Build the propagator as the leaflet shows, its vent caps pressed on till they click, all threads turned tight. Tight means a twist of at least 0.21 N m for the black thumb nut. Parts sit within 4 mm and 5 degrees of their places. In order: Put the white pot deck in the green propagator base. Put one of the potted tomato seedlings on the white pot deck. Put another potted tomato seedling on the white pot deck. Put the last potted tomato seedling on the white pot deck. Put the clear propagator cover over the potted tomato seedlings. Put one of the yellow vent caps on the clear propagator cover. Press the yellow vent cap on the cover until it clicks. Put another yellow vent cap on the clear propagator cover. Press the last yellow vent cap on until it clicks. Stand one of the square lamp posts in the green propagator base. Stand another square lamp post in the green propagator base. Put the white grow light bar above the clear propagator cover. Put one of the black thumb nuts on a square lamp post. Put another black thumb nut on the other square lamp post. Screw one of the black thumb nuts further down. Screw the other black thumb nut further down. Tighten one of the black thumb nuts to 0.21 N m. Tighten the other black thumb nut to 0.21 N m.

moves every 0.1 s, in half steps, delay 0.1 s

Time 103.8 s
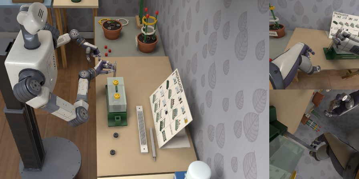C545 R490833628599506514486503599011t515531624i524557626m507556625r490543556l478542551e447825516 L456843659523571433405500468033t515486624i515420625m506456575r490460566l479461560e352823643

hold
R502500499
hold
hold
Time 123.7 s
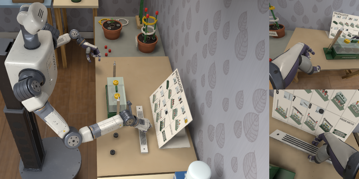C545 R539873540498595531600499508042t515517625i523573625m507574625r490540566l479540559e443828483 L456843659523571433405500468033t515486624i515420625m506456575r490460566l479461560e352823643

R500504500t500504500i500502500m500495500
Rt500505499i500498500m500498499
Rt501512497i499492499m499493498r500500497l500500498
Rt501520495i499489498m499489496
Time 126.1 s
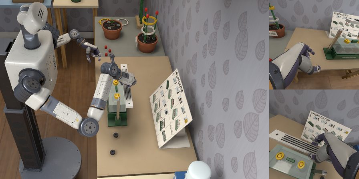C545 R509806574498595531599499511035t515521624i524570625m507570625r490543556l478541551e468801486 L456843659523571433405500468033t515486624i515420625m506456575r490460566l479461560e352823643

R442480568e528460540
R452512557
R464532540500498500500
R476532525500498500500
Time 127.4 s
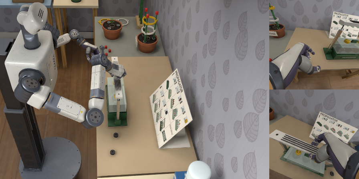C545 R497810588496595532599500511035t515521624i524570625m507570625r490543556l478541551e469801494 L456843659523571433405500468033t515486624i515420625m506456575r490460566l479461560e352823643

hold
hold
hold
R499500498
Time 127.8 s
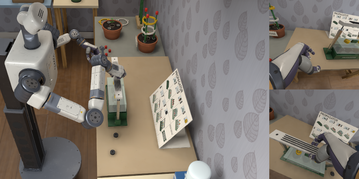C545 R497811588496595532599500511035t515521624i524570625m507570625r490543556l478541551e469801494 L456843659523571433405500468033t515486624i515420625m506456575r490460566l479461560e352823643

R499504498501500497500
R499508498
R500510500
R500512500t503522495
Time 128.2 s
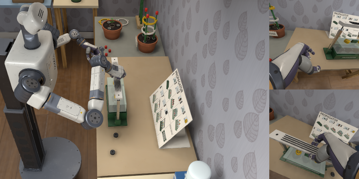C545 R497812588497595532599499511035t515521624i524570625m507570625r490543556l478541551e469802493 L456843659523571433405500468033t515486624i515420625m506456575r490460566l479461560e352823643

R500512500
R499512498
R499512498
R500512500
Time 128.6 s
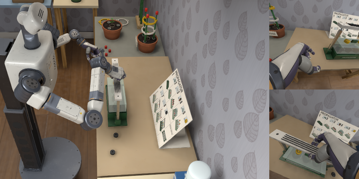C545 R497815588497595532599499511035t516520624i524570625m507570625r490543556l478541551e468804493 L456843659523571433405500468033t515486624i515420625m506456575r490460566l479461560e352823643

R500510500
R500510500
R500510500
R500512500
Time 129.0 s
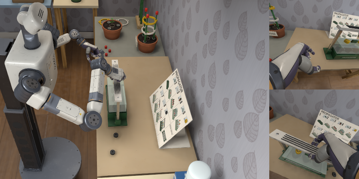C545 R497817588497595532599499511035t516520624i524570625m507570625r490543556l478541551e467805492 L456843659523571433405500468033t515486624i515420625m506456575r490460566l479461560e352823643

R500508500
R500504500
hold
hold
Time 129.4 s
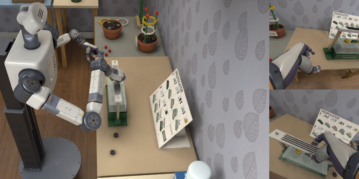C545 R497818588497595532599499511035t516520624i524570625m507570625r490543556l478541551e467805492 L456843659523571433405500468033t515486624i515420625m506456575r490460566l479461560e352823643

R500500500
hold
hold
hold
R500500500
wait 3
Rt501516497i499493499m499492498
R500502500t500505500i500498500m500498500
R500504500t500499500i500501500m500501500
Rt500497500i500503500m500503500
Rt500495500i500505500m500506500
Rt500490500i500511500m500512500r500499502l501498503
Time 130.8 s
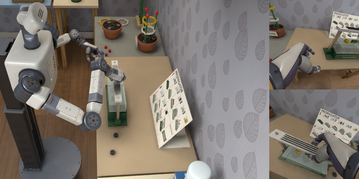C545 R497818588497595532599499511042t516517625i524573625m507574625r490543556l478541551e466805492 L456843659523571433405500468033t515486624i515420625m506456575r490460566l479461560e352823643

Rt500493500i500509500m500509500r500498506l501498505
Rt499497500r500498504l500499504
Rr500498506l500500502
Rr500499505l500500502
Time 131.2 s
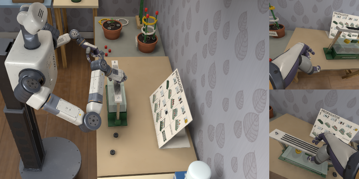C545 R497818588497595532599499511057t515511625i524582625m507582625r490541561l478540555e466805492 L456843659523571433405500468033t515486624i515420625m506456575r490460566l479461560e352823643

hold
R500496500
R500490500r500500501l501500502
R497472499501500502500r500500501
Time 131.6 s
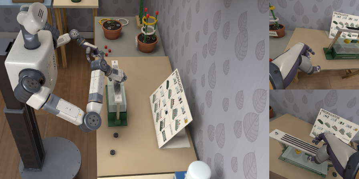C545 R497818588497595532599499511056t515511625i524582625m507583625r490540565l478539557e467805492 L456843659523571433405500468033t515486624i515420625m506456575r490460566l479461560e352823643

R493454495504498505500
R489444490519494517500l500500501
R485444478535490527500
R485450454546490531500
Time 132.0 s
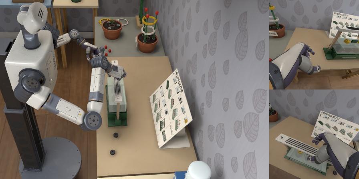C545 R494807586486589544598508516056t515511625i524582625m507583625r490540566l478539559e466805489 L456843660523571433405500468033t515486624i515420625m506456575r490460566l479461560e352823643

R485460427551492528500
R490480405552500524500
R495498387549506519500
R495506378541514511500
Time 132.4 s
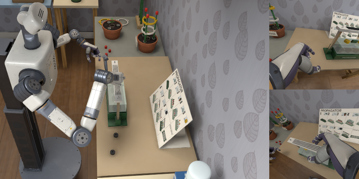C545 R492801569472564572596518522056t515511625i524582625m507583625r490540566l478539559e451816469 L456843659523571433405500468033t515486624i515420625m506456575r490460566l479461560e352823643

R490506374534520506500
R484504375523522502500
R477502378515522499500
R470502377509524496500
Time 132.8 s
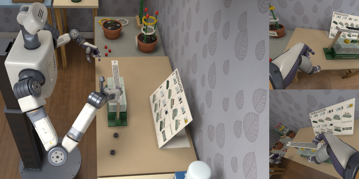C545 R489801543483548586598517510056t515511625i524582625m507583625r490540566l478539559e426819447 L456843659523571433405500468033t515486624i515420625m506456575r490460566l479461560e352823643

R464502380505524496500
R458502385501522497500
R454500391496518497500
R451500399491518495500e373476481
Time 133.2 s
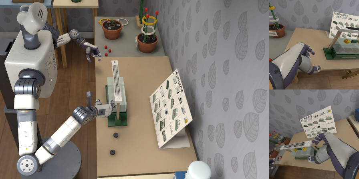C545 R482801518499547588599514494056t515511625i524582625m507583625r490540566l478539559e398807429 L456843659523571433405500468033t515486624i515420625m506456575r490460566l479461560e352823643

R451502404489520496500e376530533
R445510400489520496500e371538555
R439518396489516496500e366518558
R434526396488512499500e375508563
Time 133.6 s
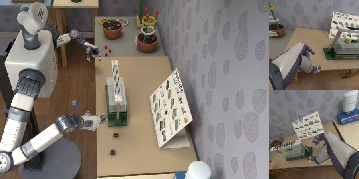C545 R471802497512554583598509480056t515511625i524582625m507583625r490540566l478539559e371811437 L456843659523571433405500468033t515486624i515420625m506456575r490460566l479461560e352823643

R433534397487510500500
R436550404487510500500
R439566414487510500500
R448586429485508501500
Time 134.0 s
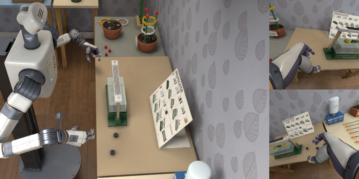C545 R458812477519561577596506472056t515511625i524582625m507583625r490540566l478539559e349812452 L456843659523571433405500468033t515486624i515420625m506456575r490460566l479461560e352823643

R460604448484508499500
R475608470486508498500
R487602486488508499500
R496588495489506501500
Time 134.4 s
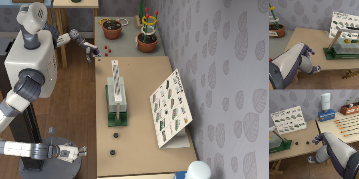C545 R452833469524568569594502466056t515511625i524582625m507583625r490540566l478539559e340814466 L456843659523571433405500468033t515486624i515420625m506456575r490460566l479461560e352823643

R497568499
R500542500496502500500
R500518500
hold
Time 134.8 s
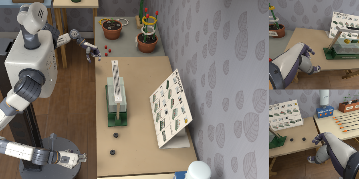C545 R452843469525571566594500465056t515511625i524582625m507583625r490540566l478539559e340816471 L456843659523571433405500468033t515486624i515420625m506456575r490460566l479461560e352823643

hold
R500498500 L500498500
R500492500e500492500 L500492500e500492500
R500480500e500480500 L500480500e500480500
R500468500e500466500 L500468500e500468500
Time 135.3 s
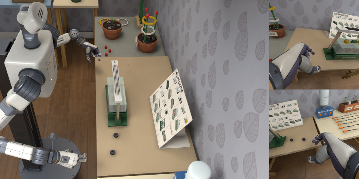C545 R452841469525571566594500465056t515511625i524582625m507583625r490540566l478539559e340814470 L456841659523571433405500468033t515486624i515420625m506456575r490460566l479461560e352821643

R500456500e500458500 L500458500e500460500
R500448500e499454498 L500448500e499454503
R500446500e498454496 L500444500e500452504
R500450500e499454498 L500450500e499454503
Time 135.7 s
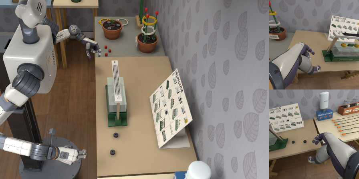C545 R452831469525571566593500465056t515511625i524582625m507583625r490540566l478539559e339805470 L456830659523571433405500468033t515486624i515420625m506456575r490460566l479461560e352812644

R500456500e500456500 L500456500e500456500
R500458500e500456500 L500458500e500456500
R500458500e500458500 L500458500e500458500
R500460500e500460500 L500460500e500460500
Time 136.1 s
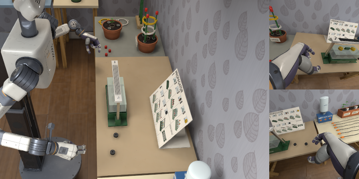C545 R452822469525571566594501465056t515511625i524582625m507583625r490540566l478539559e339796470 L456821659523571433405500468033t515486624i515420625m506456575r490460566l479461560e352803644

R500458500e500460500 L500460500e500460500
R500460500e501460502 L500462500e501460497
R500458500e500458500 L500458500e500458500
R500460500e500458500 L500458500e500458500
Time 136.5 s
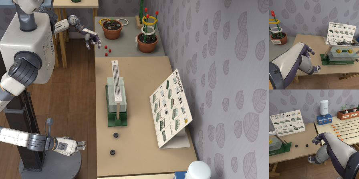C545 R452813469525571566594500465056t515511625i524582625m507583625r490540566l478539559e339787470 L456812659523571433405500468033t515486624i515420625m506456575r490460566l479461560e352794644

R500460500e500458500 L500458500e500458500
R500460500e500458500 L500460500e500458500
R500458500e500458500 L500458500e500458500
R500460500e501458502 L500462500e501458497
